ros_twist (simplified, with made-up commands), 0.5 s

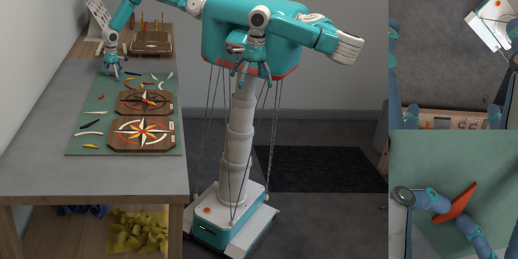R 218 -679 12, 0 -1 -100, 88 -47 0, 13, tips 0 -13 111, 96 0 109, 0 13 111, -94 0 111. L 404 207 293, 0 0 -100, 0 -100 0, 126, tips 0 73 123, 73 0 123, 0 -73 123, -73 0 123. Base. Camera 1548 732 793, -73 -47 -50, -57 82 5

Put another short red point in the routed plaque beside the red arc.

right_twist: {linear: {x: 0.000, y: 0.000, z: 0.000}, angular: {x: 0.00, y: 0.00, z: 0.00}}
right_gripper: {position: 0.000}
right_thumb: {thumb_x: 0.000, thumb_y: 0.005, thumb_z: -0.003}
right_index: {index_x: -0.010, index_y: 0.000, index_z: 0.009}
right_middle: {middle_x: 0.000, middle_y: -0.007, middle_z: -0.005}
right_ring: {ring_x: 0.009, ring_y: 0.000, ring_z: 0.007}
left_twist: {linear: {x: 0.000, y: 0.000, z: 0.000}, angular: {x: 0.00, y: 0.00, z: 0.00}}
left_gripper: {position: 0.126}
left_thumb: {thumb_x: 0.000, thumb_y: 0.000, thumb_z: 0.000}
left_index: {index_x: 0.000, index_y: 0.000, index_z: 0.000}
left_middle: {middle_x: 0.000, middle_y: 0.000, middle_z: 0.000}
left_ring: {ring_x: 0.000, ring_y: 0.000, ring_z: 0.000}
cmd_vel: {linear: {x: 0.000, y: 0.000}, angular: {z: 0.000}}
